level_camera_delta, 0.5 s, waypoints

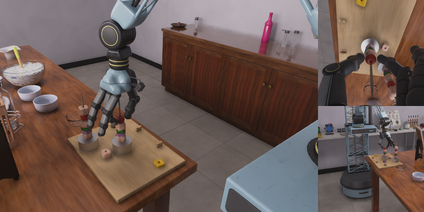R -119 432 710, -1 100 -1, -68 -2 -73, 31, tips 0 -28 176, 30 101 173, 0 26 178, -30 101 173. Camera 594, 1 48 88, 100 -2 0

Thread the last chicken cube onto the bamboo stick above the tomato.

R499495500501481496518t500491500i500522485m500509500r500522485
